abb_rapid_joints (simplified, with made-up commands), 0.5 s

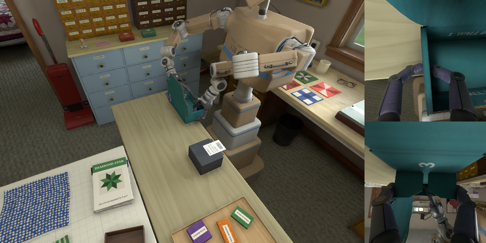R joints 69 42 -94 87 -29 26 -41, 413 -91 40, 1 85 -53, -100 1 0, 125, tips 0 -71 146, 0 71 147. L joints 99 4 -122 110 -60 -30 -78, 411 94 23, 46 -7 -88, -4 -100 6, 5, tips 0 11 142, 0 -11 143. Torso joints 547. Base. Camera 823 787 781, -31 -64 -70, -90 43 0
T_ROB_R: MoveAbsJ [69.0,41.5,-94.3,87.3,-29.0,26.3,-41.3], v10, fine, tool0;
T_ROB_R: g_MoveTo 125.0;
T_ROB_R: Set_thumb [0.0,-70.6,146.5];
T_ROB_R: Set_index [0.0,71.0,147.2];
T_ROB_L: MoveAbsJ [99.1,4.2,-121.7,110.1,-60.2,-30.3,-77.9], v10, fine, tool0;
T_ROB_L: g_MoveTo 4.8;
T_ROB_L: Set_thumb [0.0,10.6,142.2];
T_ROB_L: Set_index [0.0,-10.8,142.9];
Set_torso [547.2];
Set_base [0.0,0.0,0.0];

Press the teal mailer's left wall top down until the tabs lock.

T_ROB_R: MoveAbsJ [68.9,41.4,-94.3,87.3,-28.9,26.2,-41.3], v10, fine, tool0;
T_ROB_R: g_MoveTo 111.9;
T_ROB_R: Set_thumb [0.0,-68.6,146.6];
T_ROB_R: Set_index [0.0,69.0,148.0];
T_ROB_L: MoveAbsJ [99.0,4.6,-121.9,110.4,-59.9,-30.7,-78.2], v10, fine, tool0;
T_ROB_L: g_MoveTo 0.0;
T_ROB_L: Set_thumb [0.0,-5.8,134.1];
T_ROB_L: Set_index [0.0,18.9,126.7];
Set_base [-0.1,-0.1,0.0];
